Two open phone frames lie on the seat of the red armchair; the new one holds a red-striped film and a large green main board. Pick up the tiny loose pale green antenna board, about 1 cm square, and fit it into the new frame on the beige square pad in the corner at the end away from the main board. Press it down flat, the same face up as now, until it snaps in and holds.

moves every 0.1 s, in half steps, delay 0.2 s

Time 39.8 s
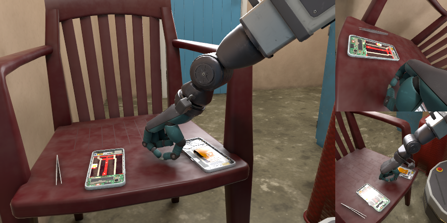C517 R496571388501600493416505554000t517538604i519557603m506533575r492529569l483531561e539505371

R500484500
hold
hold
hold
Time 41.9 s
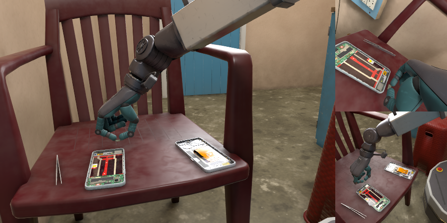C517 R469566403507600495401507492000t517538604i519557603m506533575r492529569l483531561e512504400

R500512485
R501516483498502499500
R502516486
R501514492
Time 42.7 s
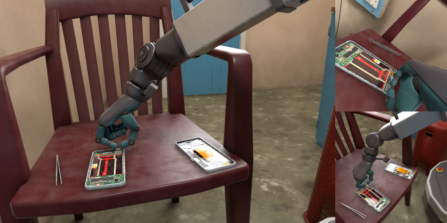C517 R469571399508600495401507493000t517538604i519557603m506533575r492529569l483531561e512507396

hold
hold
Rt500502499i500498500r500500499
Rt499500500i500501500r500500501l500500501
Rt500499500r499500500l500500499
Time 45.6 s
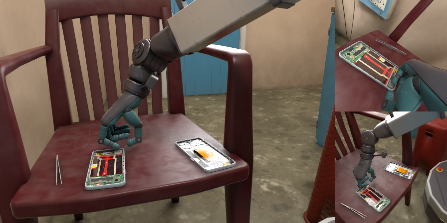C517 R472570399518598489403516483004t517532604i518564605m507537587r492532578l482532570e509506401

R500506500
R500506500
R500508500i500501500
R499508502
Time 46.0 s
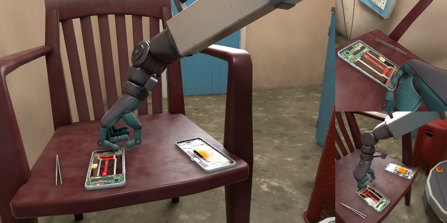C517 R472571399518598489403516483003t517532604i518563604m507537587r492532578l482532570e509507401

R500510500i499502501
R500510500i499503502
R500512500i499504503
R500514500i499505504
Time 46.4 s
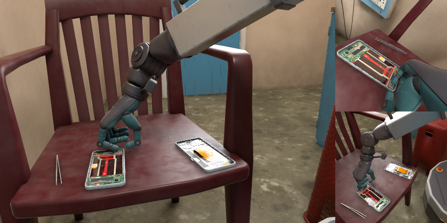C517 R471572399518598489403516483003t517532604i519561602m507537587r492532578l482532570e508508401

Ri498506505
R502512501i498508506
hold
Ri498509507
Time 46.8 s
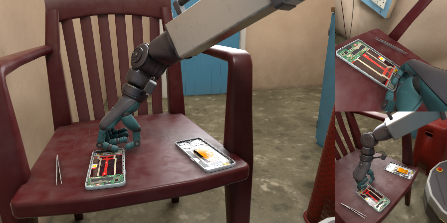C517 R471572399517598489403515483002t517532604i519561602m507537587r492532578l482532570e508508401

Ri498510507
R504512500i497511508
R506510501i497512508
R508510501i497512508
R508508501i497512507
R508508501i497512507
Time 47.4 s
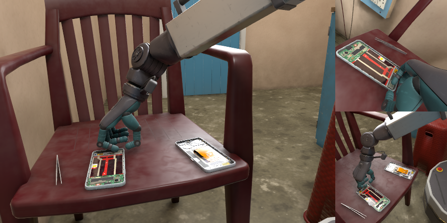C517 R472571399517598489403515483003t517532604i518562604m507537587r492532578l482532570e509508401

R506506501
R505504502
R504504502
R504502502i498508503
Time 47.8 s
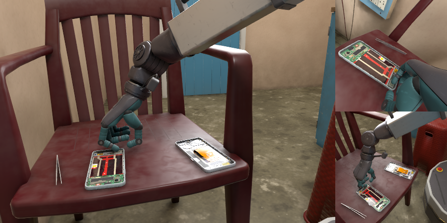C517 R473570399517598489403515483005t517532604i518566607m507537587r492532578l482532570e510507401

R502498501i499507502
R499490502i499506501
R499480502i500503500
R503462499i501495497
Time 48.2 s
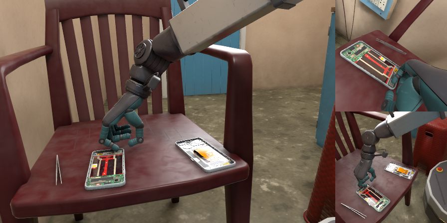C517 R473570399518598489403515483008t517531604i517571609m507537587r492532578l482532570e510505401

R504442495i501492496
R514428489i501493497
R527424484
R534434482
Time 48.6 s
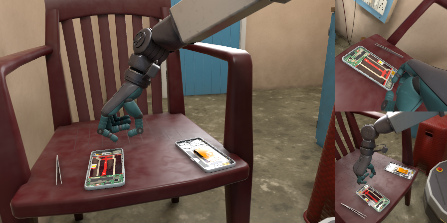C517 R474558398518598489403516483005t517531604i518566606m507537587r492532578l482532570e512495400

R531448485
R521468492
R511488496
hold
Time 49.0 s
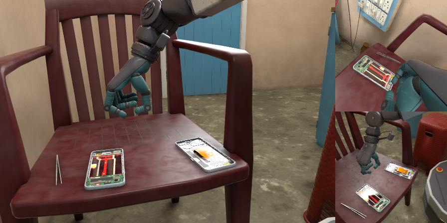C517 R480546395518598489403516483005t517531604i518565605m507537587r492532578l482532570e518485396

hold
R499500502
hold
hold
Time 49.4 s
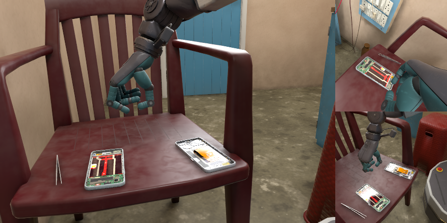C517 R481546395518598489403516483005t517531604i518565605m507537587r492532578l482532570e519485396

hold
hold
hold
hold
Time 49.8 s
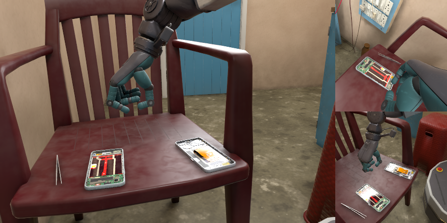C517 R481546395518598489403516483005t517531604i518565605m507537587r492532578l482532570e519485396

hold
hold
hold
hold
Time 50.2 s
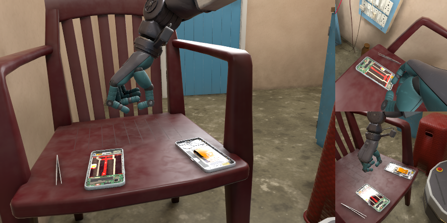C517 R481546395518598489403516483005t517531604i518565605m507537587r492532578l482532570e518485396

done
